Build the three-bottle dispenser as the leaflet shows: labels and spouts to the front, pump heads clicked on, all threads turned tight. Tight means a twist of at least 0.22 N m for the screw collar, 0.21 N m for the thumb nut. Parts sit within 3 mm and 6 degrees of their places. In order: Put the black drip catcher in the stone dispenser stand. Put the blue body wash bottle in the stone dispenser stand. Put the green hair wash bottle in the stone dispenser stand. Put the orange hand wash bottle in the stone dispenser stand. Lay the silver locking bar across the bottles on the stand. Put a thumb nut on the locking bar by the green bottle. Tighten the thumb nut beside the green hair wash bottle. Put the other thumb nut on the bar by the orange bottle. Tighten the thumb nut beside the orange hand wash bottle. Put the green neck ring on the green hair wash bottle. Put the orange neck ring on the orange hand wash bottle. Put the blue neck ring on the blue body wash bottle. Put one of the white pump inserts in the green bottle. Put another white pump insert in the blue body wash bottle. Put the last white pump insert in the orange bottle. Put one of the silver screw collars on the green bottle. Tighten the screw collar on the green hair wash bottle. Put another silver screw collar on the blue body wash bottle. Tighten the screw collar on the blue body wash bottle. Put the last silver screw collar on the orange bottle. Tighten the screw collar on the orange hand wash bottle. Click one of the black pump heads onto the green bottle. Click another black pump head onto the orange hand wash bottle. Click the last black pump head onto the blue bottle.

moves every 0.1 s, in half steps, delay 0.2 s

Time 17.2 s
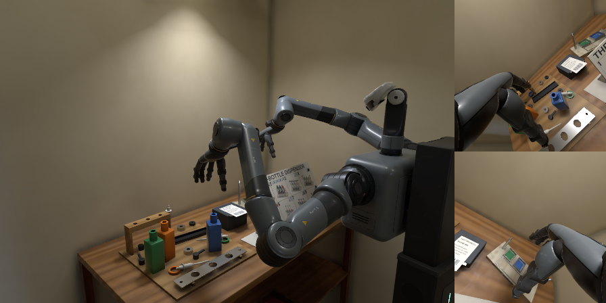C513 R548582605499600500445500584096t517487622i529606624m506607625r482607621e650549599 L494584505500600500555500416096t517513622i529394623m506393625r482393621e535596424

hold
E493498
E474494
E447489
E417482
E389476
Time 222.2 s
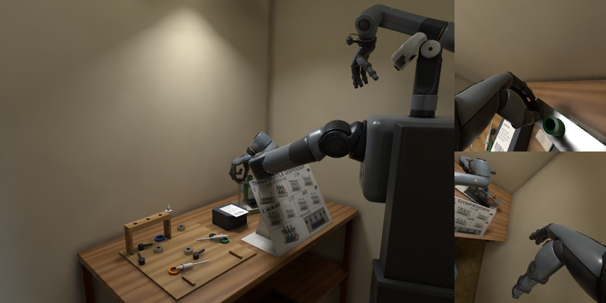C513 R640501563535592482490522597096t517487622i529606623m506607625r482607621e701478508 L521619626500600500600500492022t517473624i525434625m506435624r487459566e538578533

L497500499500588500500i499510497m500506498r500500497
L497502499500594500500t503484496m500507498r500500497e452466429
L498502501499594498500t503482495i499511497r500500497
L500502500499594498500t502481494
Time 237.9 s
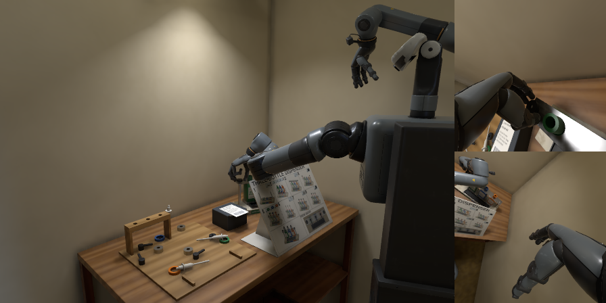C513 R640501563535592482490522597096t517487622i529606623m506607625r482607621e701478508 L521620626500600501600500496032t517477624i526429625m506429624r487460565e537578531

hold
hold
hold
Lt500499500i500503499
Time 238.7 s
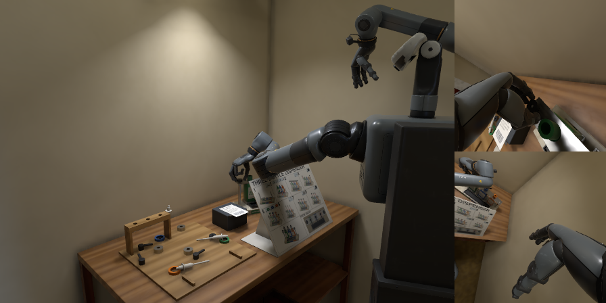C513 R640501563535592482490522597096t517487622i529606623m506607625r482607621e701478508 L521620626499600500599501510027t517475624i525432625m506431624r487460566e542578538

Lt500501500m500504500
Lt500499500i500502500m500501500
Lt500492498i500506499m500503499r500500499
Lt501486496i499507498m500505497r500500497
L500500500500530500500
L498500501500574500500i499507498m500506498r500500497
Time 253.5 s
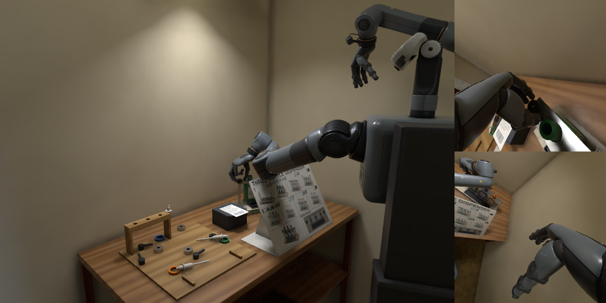C513 R640501562535592483490522597096t517487622i529606623m506607625r482607621e701478508 L521620625500600500600500510032t517478624i526429625m506429624r487460566e543579538

hold
L498498497
L498498497
hold
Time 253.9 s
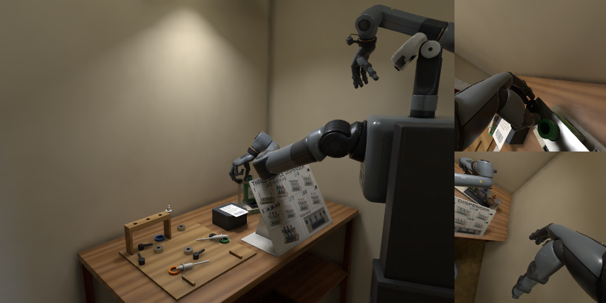C513 R640501563535592482490522597096t517487622i529606623m506607625r482607621e701478508 L521620626499600500600501510032t517478624i526429625m506429624r487460566e543579538

hold
L500500500500538500500
L497500499500570500500
L498498497500552500500
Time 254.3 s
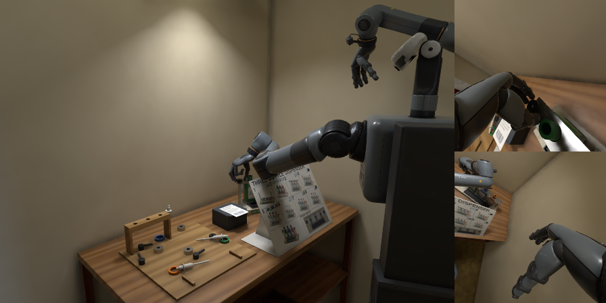C513 R641501563535592482490522597096t517487622i529606623m506607625r482607621e701478508 L521620626500600500600500506032t517478624i526429625m506429624r487460566e542579537

hold
hold
hold
hold
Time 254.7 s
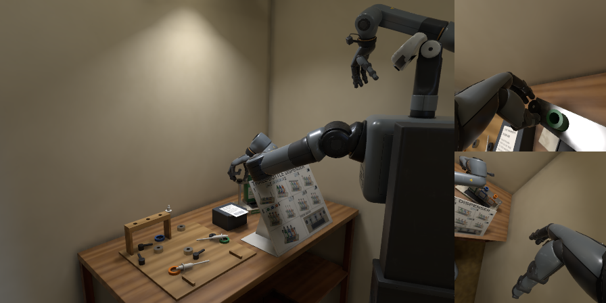C513 R640501562535592483490522597096t517487622i529606623m506607625r482607621e701478508 L521620625499600500597501476032t517478624i526429625m506429624r487460566e536578529

hold
Lt500495500i499506500m500504501
hold
Lt500495500i499506500m500505500
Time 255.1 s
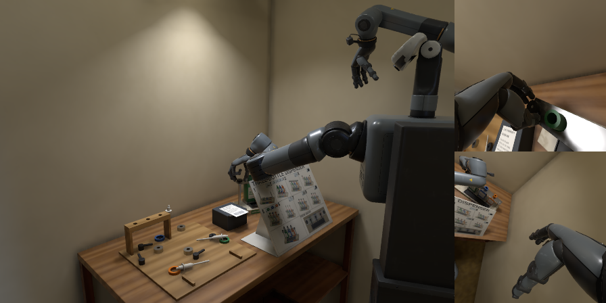C513 R640501563535592482490522597096t517487622i529606623m506607625r482607621e701478508 L521620625499600500597501476032t517478624i526429625m506429624r487460566e536578529

Lt500501500i500502500m500506500
Lt500501500m500506500
Lt501496499i500505499m500502499
Lt501487498i499508498m500503498r500500498
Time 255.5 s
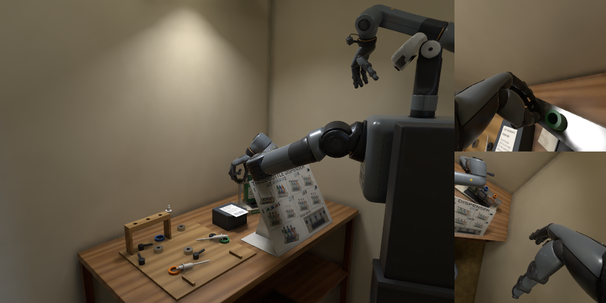C513 R640501563535592482490522597096t517487622i529606623m506607625r482607621e701478508 L521620625499600500597501476025t516475624i525433625m506435625r487460566e536578529

Lt502481495i499510497m500506496r500500497
L502500499500526500500t501483495m500506497r500500497e480488477
L500502500499570498500t502483495i499511497m500508497r500500497
L497502499499598498500r500500497
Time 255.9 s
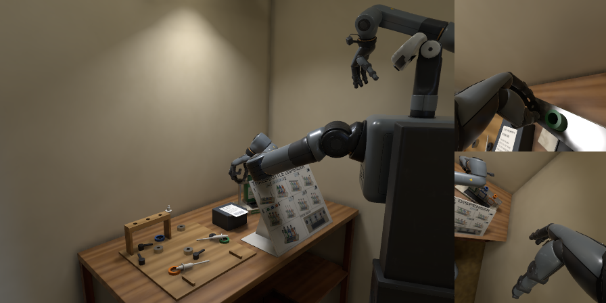C513 R640501563535592482490522597096t517487622i529606623m506607625r482607621e701478508 L521620625499600500596501474022t517473623i525435625m506435624r487460564e536578529

L497502499499606498500t502482495m500509497r500500497
L499502498499606498500t502481495i499512497r500500497
L500502500500600500500e474456464
L500502500502580499500r500499498
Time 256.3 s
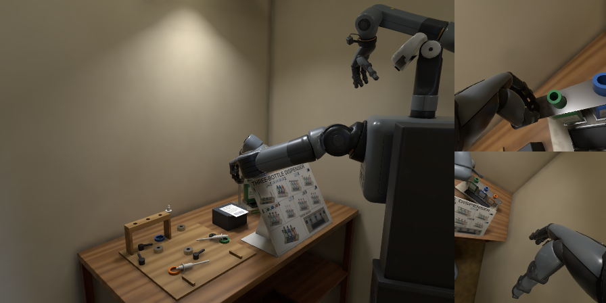C513 R640501562535592482490522597096t517487622i529606623m506607625r482607621e701478508 L521620625500600499555499416021t517473623i525435625m506436624r487460560e527571516

L500500500502542499500
hold
Lr500499499
hold
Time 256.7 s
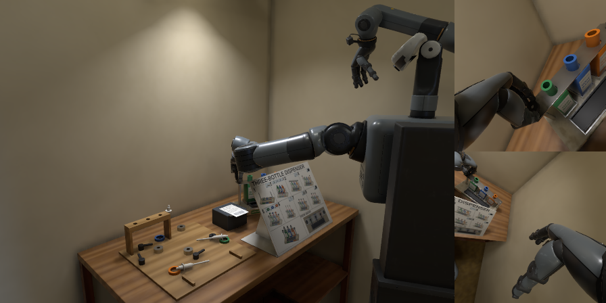C513 R640501563535592482490522597096t517487622i529606623m506607625r482607621e701478508 L521620625499600501510501401021t517473624i525435625m506436624r487459558e523564511

hold
hold
L502502499
L502504499
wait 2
Lt501488497i499507498m500505498
Lt500498500i500501500m500501500
Lt500501500i500499500m500499500
L501504497497492499500t500501500i500499500m500499500
L499504498497458499500t500502500i500498500m500498500
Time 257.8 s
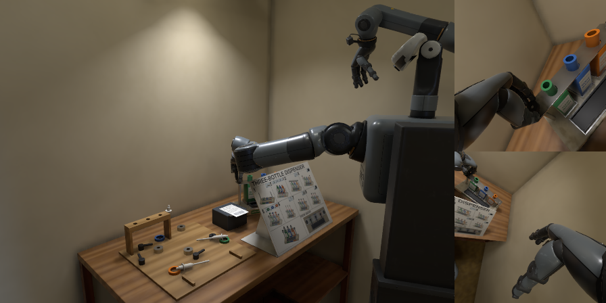C513 R640501563535592482490522597096t517487622i529606623m506607625r482607621e701478508 L521620625499600501511501401023t516475624i525434625m506435625r487458557e523565511

L500502500500424500500t500503500i500498500m500498500
L501500502503404501500t500504500i501494499m500495500r500501503
L501498502501396502500t501502500r500501505
L501496502501396502500i500497499r500501505
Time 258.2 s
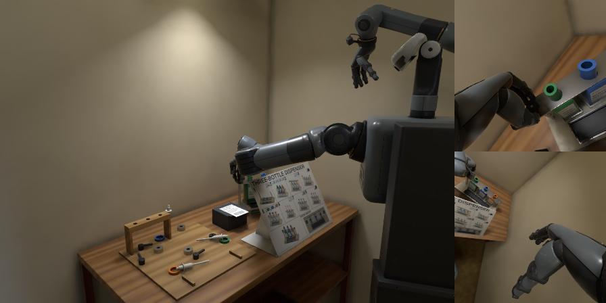C513 R640501563535592482490522597096t517487622i529606623m506607625r482607621e701478508 L521620625500600499548499412029t516477624i525431626m506433625r487458557e524567513

L503496501501398502500i500501500r500501506
L503498501499398503500
L503496501499402503500i500501500r500500503e564516587
L504496500499436503500t500499500
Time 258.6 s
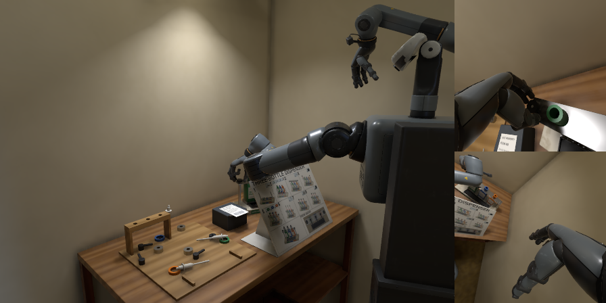C513 R640501563535592482490522597096t517487622i529606623m506607625r482607621e701478508 L521620625501600501596499472034t517478624i526428625m506428625r487460564e533576525

L502498499498476501500r500500501
hold
hold
hold
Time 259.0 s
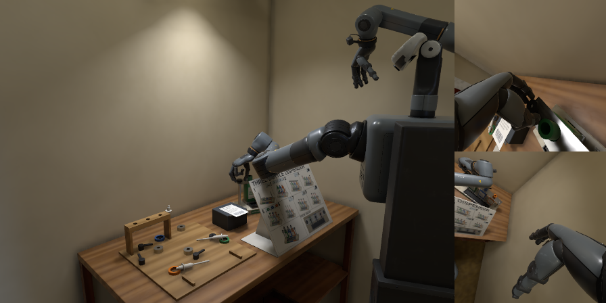C513 R641501563535592482490522597096t517487622i529606623m506607625r482607621e701478508 L521620625500600500599500511033t517478624i526429625m506428625r487460566e542578537

hold
hold
L501498502
hold
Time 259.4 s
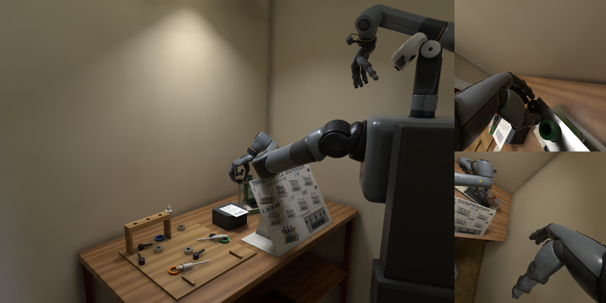C513 R640501563535592482490522597096t517487622i529606623m506607625r482607621e701478508 L521620625500600500599500511033t517478624i526429625m506428625r487460567e542578537

hold
hold
hold
Lt500495500i500505500m500506500
hold
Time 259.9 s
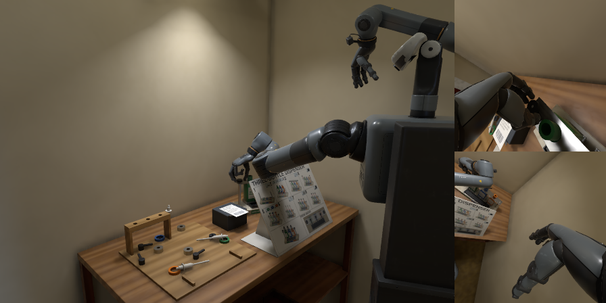C513 R640501563535592482490522597096t517487622i529606623m506607625r482607621e701478508 L521620625500600500599500510033t517478624i526429625m506428625r487460567e542578538

Lt500495500i500505500m500506500
Lt499500500i500501500m500506500
Lt500495498i500503499m500503498
Lt501487496i500506498m500505497r500500497
Lt501486496m500505497
Lt501488497r500500497
